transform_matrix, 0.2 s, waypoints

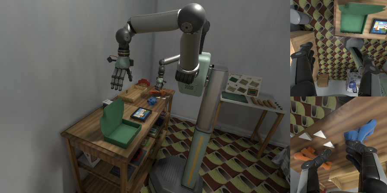R 420 -435 161, 0 0 -100, 38 92 0, 38, tips 0 -29 145, 23 27 147, 0 27 147, -23 27 147. L 367 445 523, 0 0 -100, 0 -100 0, 126, tips 0 76 145, 23 -74 147, 0 -74 147, -23 -74 147. Base. Camera -23 1080 798, 34 -84 -43, -91 -40 6
right matrix: -0.923 0.385 0.004 0.420 0.385 0.923 0.000 -0.435 -0.004 0.001 -1.000 0.161; gripper: 0.038; thumb: 0.000 -0.029 0.145; index: 0.023 0.027 0.147; middle: 0.000 0.027 0.147; ring: -0.023 0.027 0.147
left matrix: 1.000 0.000 -0.003 0.367 0.000 -1.000 -0.001 0.445 -0.003 0.001 -1.000 0.523; gripper: 0.126; thumb: 0.000 0.076 0.145; index: 0.023 -0.074 0.147; middle: 0.000 -0.074 0.147; ring: -0.023 -0.074 0.147
base: 0.000 0.000 0.000

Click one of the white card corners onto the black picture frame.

right matrix: -0.965 0.261 0.003 0.424 0.261 0.965 -0.009 -0.445 -0.005 -0.008 -1.000 0.149; thumb: 0.000 -0.028 0.145
left matrix: 1.000 0.000 -0.002 0.366 0.000 -1.000 0.000 0.445 -0.002 0.000 -1.000 0.523
